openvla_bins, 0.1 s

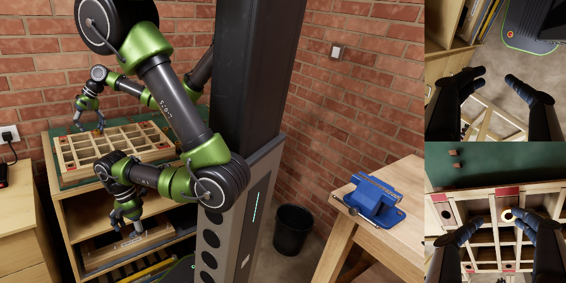R -523 -58 1167, -9 87 48, 85 -18 50, 50, tips 0 -28 145, 12 35 148, -12 42 149. L -270 277 852, -24 79 57, 83 47 -30, 32, tips 0 25 145, 12 -24 146, -12 -24 146. Base. Camera 1513, 7 -87 -49

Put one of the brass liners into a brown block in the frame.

128 127 128 128 128 128 81 128 128 128 128 127 128 128 123 127 128 128 128 128 128 128 65 128 128 128 128 128 128 128 128 128 128 128 128
